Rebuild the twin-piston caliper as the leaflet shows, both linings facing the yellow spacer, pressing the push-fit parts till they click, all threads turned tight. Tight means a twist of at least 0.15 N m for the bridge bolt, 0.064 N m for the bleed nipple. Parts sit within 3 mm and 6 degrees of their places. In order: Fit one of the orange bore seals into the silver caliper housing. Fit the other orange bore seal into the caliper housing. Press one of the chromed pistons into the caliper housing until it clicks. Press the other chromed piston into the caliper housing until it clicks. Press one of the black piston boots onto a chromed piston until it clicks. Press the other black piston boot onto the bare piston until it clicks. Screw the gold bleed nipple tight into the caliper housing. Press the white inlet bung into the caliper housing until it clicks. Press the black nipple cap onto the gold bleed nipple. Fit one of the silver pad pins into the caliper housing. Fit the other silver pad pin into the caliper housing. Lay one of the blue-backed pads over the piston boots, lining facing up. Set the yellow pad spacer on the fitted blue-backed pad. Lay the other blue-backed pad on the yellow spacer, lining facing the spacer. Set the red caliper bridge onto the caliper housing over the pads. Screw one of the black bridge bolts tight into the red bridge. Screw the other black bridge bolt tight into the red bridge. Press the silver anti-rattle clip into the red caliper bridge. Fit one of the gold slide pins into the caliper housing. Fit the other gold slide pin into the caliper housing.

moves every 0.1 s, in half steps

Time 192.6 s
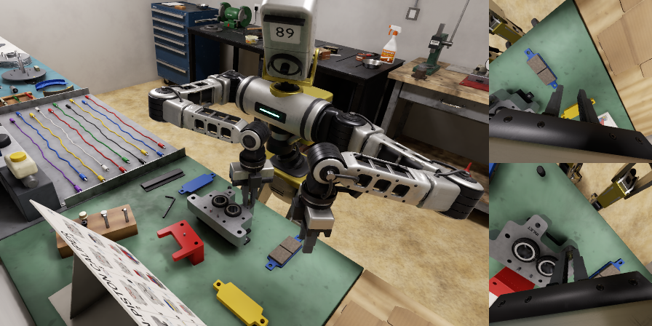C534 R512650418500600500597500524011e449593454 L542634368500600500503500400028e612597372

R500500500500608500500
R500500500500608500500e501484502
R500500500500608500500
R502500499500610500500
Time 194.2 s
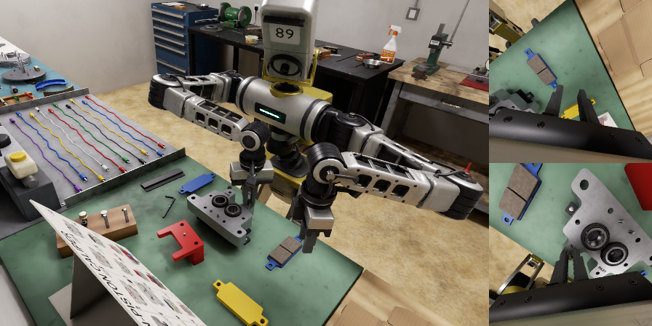C534 R512650419500600500400500492011e450584455 L542634368500600500503500400028e612597372

R502498499500610500500
R502498499500608500500
R500498500500608500500e507476502
R500498500500610500500
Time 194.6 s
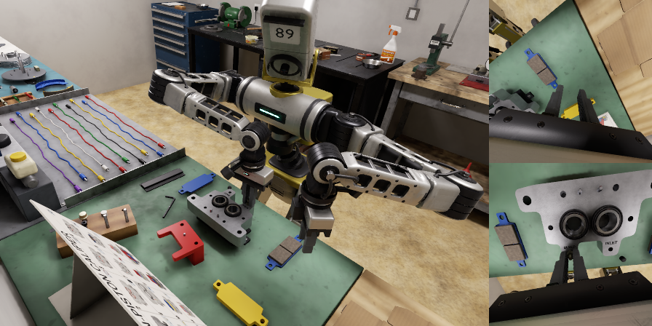C534 R512650419500600500425500566011e451580455 L542634368500600500503500400028e612597372

R500498500500610500500
R500498500500608500500
R500498500500608500500
R500498500500586500500
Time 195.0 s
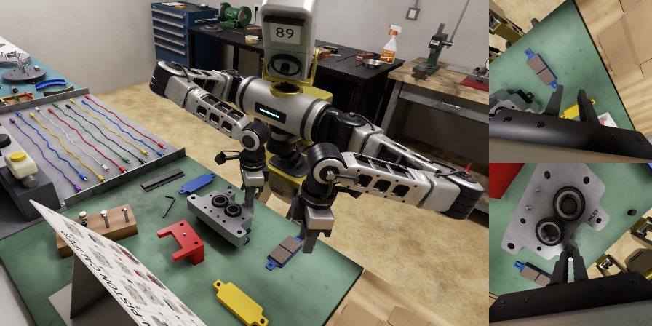C534 R512650419500600500496500600011e453575456 L542634368500600500503500400028e612597372

R500498500500542500500
hold
hold
R500498500500500500511
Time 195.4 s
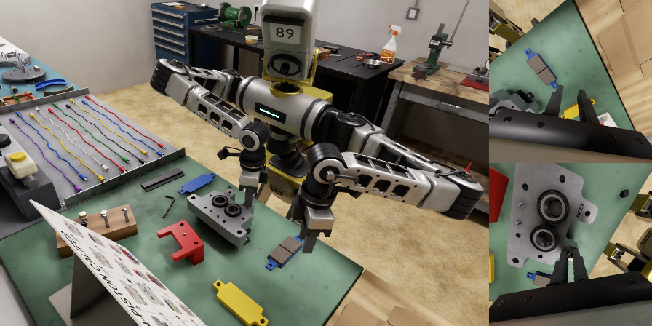C534 R512650419500600500515500599011e453574456 L542634368500600500503500400028e612597372

hold
hold
hold
R500500500500492500500
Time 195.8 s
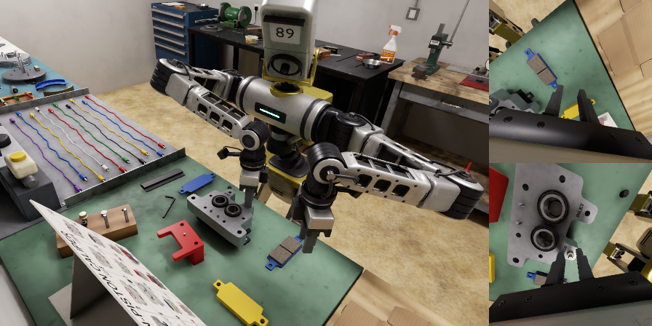C534 R512650418500600500515500599022e453574456 L542634368500600500503500400028e612597372

R500500500500456500500
R500500500500416500500
R500500500500396500500
R500500500500392500500
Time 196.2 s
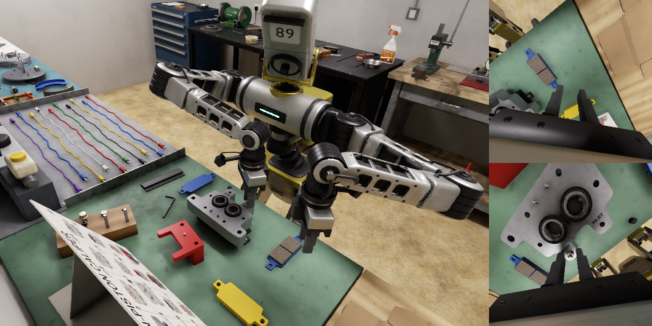C534 R512650419500600500464500593022e452577455 L542634368500600500503500400028e612597372

R500500500500390500500
R500500500500390500500
R500502500500392500500
R500500500500392500500
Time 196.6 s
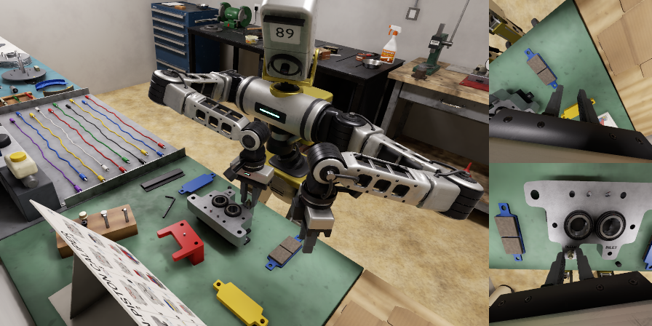C534 R512650419500600500408500539022e451582455 L542634368500600500503500400028e612597372

R500500500500390500500
R500500500498390501500
R500500500500392500500
R500500500500392500500
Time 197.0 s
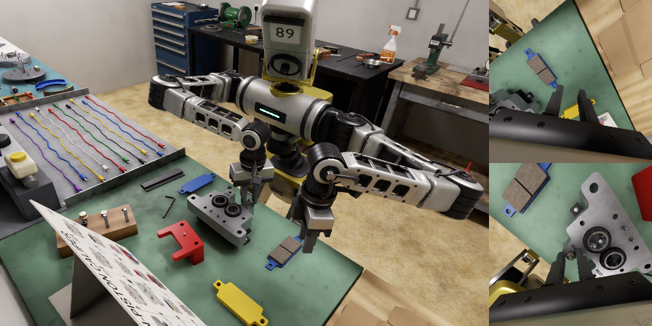C534 R512650419500600500408500460022e450585454 L542634368500600500503500400028e612597372

R500500500499390498500
R500500500500390500500
R500500500500392500500
R502500499500392500500
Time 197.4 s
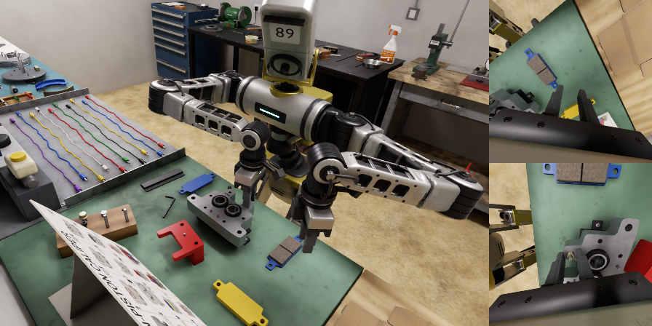C534 R512650418500600500456500410022e450588454 L542634368500600500503500400028e612597372

R500500500500392500500e498504501
R500500500500390500500
R500500500500390500500
R500500500500392500500
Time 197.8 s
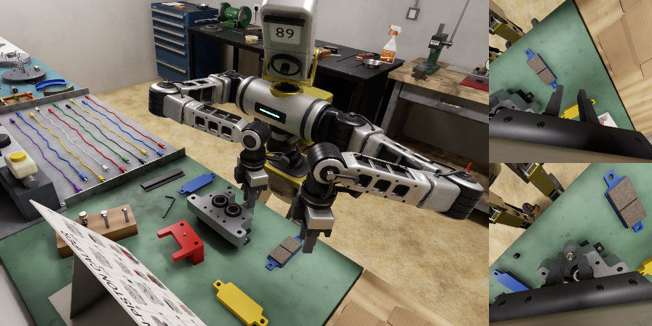C534 R512650418500600500544500410022e449590454 L542634368500600500503500400028e612597372

R500500500500392500500
R500500500500390500500
R500500500500390500500
R500500500500392500500
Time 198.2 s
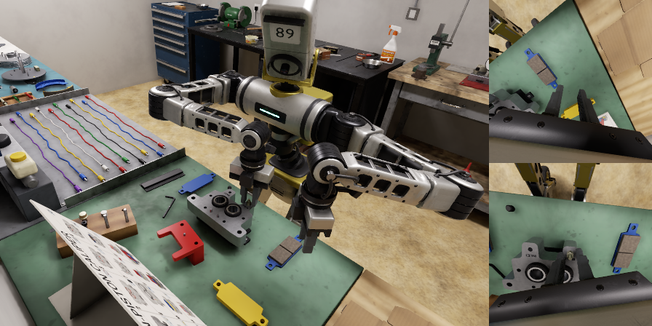C534 R512650418500600500592500460022e449592454 L542634368500600500503500400028e612597372

R500500500500392500500
R500502500500398500500
R500502500500436500500
R500502500500476500500
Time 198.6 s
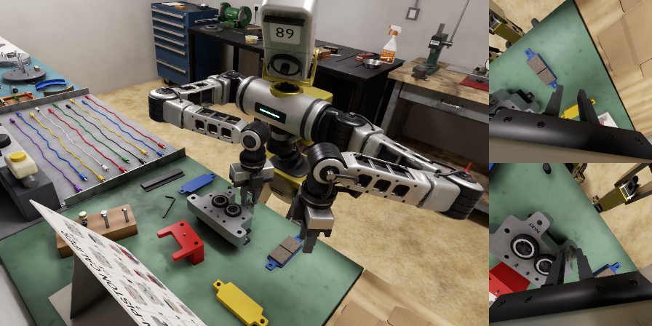C534 R512650419500600500594500535022e449594454 L542634368500600500503500400028e612597372

hold
hold
R500500500500502500478
hold
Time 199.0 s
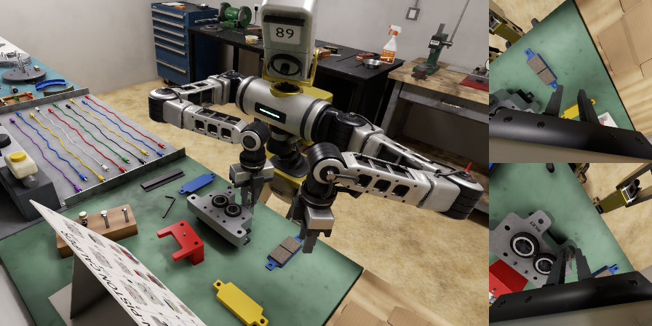C534 R512650419500600500593500537019e449594454 L542634368500600500503500400028e612597372

hold
hold
R500500500500506500500
R500500500500544500500
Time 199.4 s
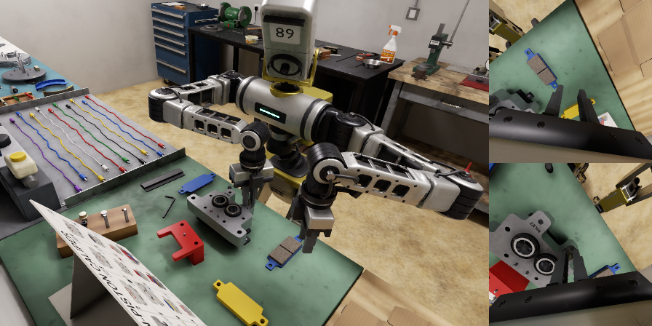C534 R512650418500600500595500531011e449594454 L542634368500600500503500400028e612597372

R500500500500586500500
R500500500500606500500
R500500500500610500500
R500500500500612500500e499484502
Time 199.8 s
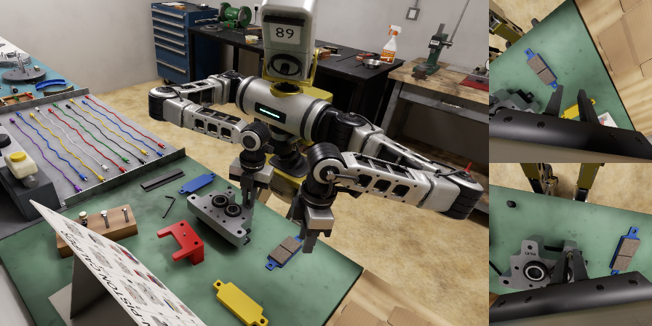C534 R512650418500600500590500456011e449593454 L542634368500600500503500400028e612597372

R502500499500612500500
R502500499500610500500
R502500499500610500500
R502498499500610500500
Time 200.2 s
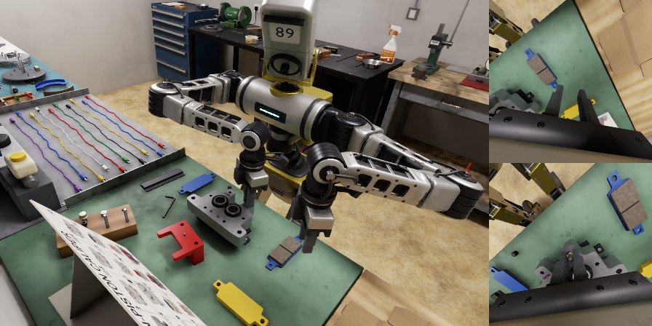C534 R512650418500600500539500408011e449590454 L542634368500600500503500400028e612597372

R502498499500610500500
R502498499500610500500
R502498499500612500500
R502498499500612500500
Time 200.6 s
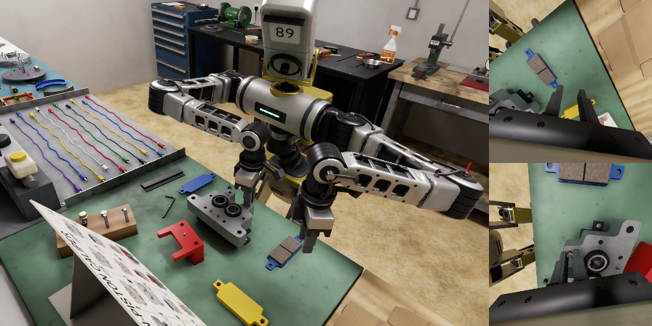C534 R512650419500600500450500414011e450588454 L542634368500600500503500400028e612597372

R502498499500610500500
R502498499500610500500
R502498499500610500500
R502498499500610500500
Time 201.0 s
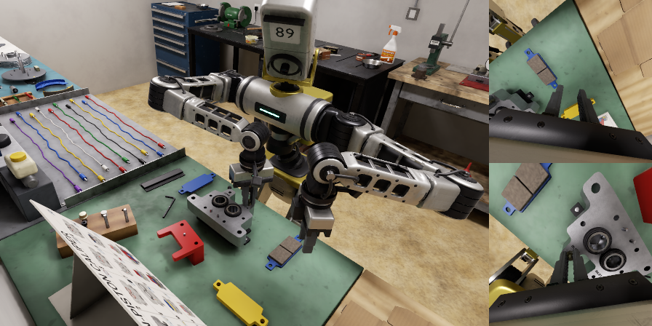C534 R512650419500600500403500477011e450586454 L542634368500600500503500400028e612597372

R502498499500610500500
R502498499500612500500e503478503
R501498498500604500500
R500498500500566500500
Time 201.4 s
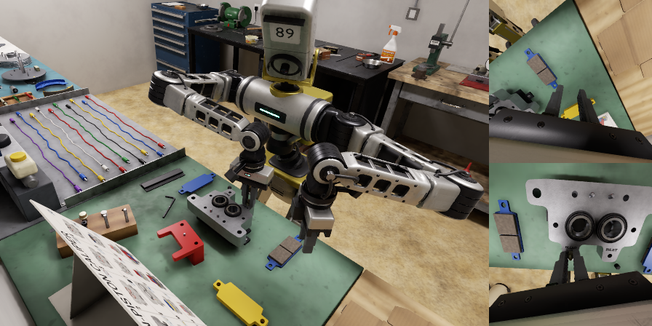C534 R512650418500600500413500549012e451582455 L542634368500600500503500400028e612597372

R500498500500526500500
hold
R502498499500502500500
hold
R502498499500502500510
hold
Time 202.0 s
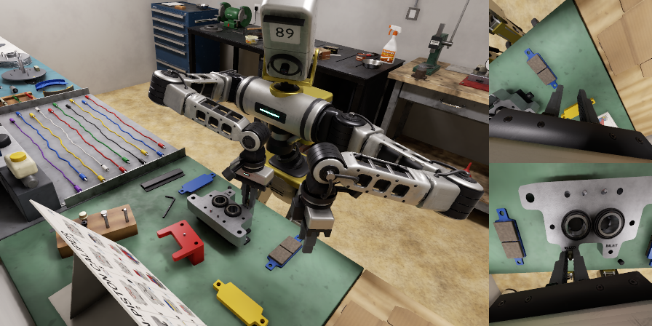C534 R512650418500600500416500554012e451581455 L542634368500600500503500400028e612597372

hold
hold
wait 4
R498502501
hold
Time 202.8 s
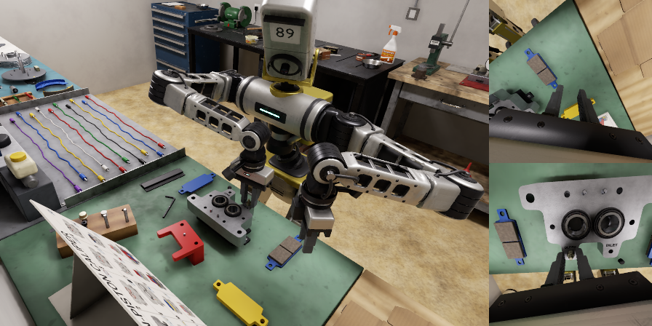C534 R512650418500600500416500554022e451581455 L542634368500600500503500400028e612597372

hold
hold
R500472500
R494442500
R475430498
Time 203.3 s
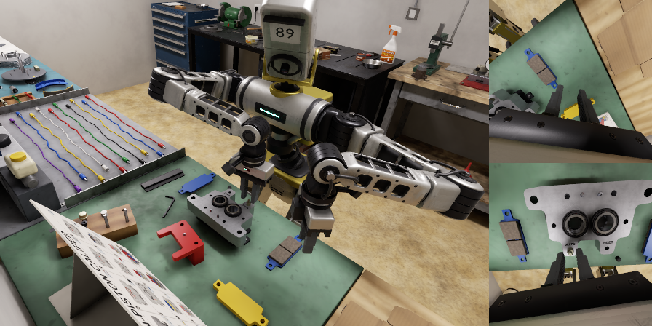C534 R511644418500600500416500554022e451578456 L542634368500600500503500400028e612597372

R451438494
R423458491500498500500
R402478489
R392494489
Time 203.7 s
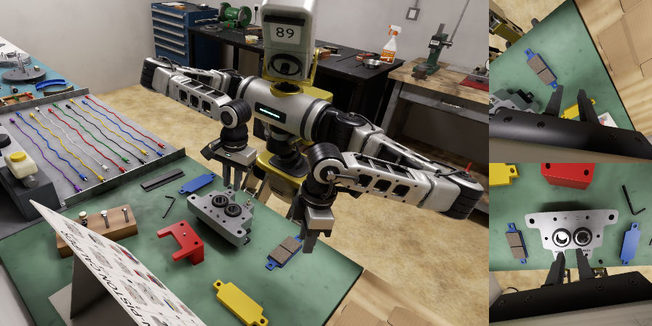C534 R496634417500600500415500553022e442576465 L542634368500600500503500400028e612597372

R389502488
R389506488500498500500
R389508488500498500508
R389508488
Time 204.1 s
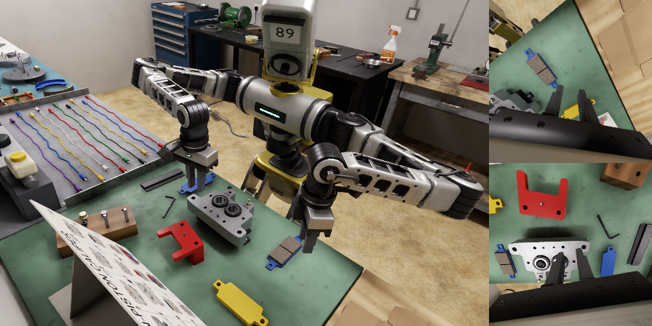C534 R472635414501600500415501553024e433580475 L542634368500600500503500400028e612597372

R389508488
R391506487501498502500
R391506487
R389508488
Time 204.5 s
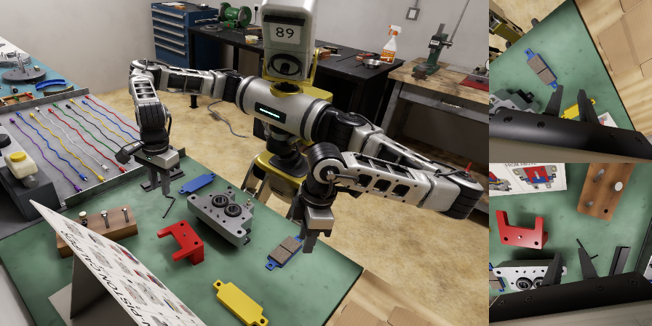C534 R449637412500600501415500552030e429583481 L542634368500600500503500400028e612597372

R389508488
R390508490498498501500
R392508489
R400514489
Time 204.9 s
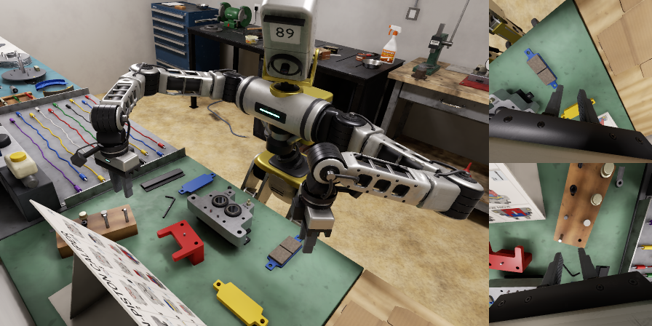C534 R425639410501600500414501551030e428586482 L542634368500600500503500400028e612597372

R414520489
R446528491501498502500
R476532496
R496522499
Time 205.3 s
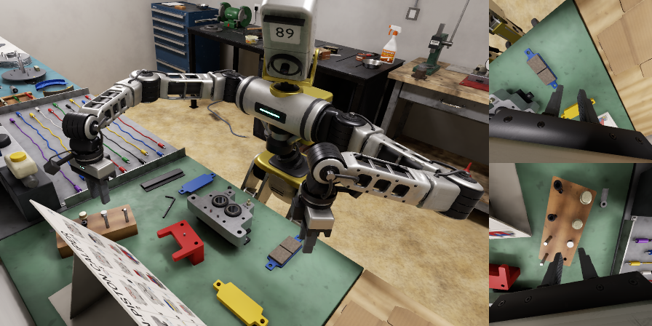C534 R412644408500600501414500551030e429590478 L542634368500600500503500400028e612597372

R499508498
hold
R502500499
hold
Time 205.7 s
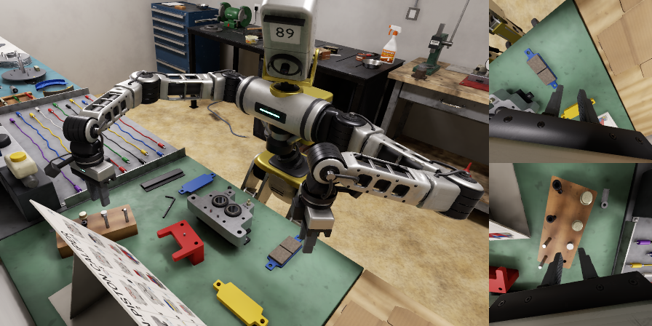C534 R412645408500600500414500551030e429591478 L542634368500600500503500400028e612597372

R500502500
R500516500
R500530500
R500538500
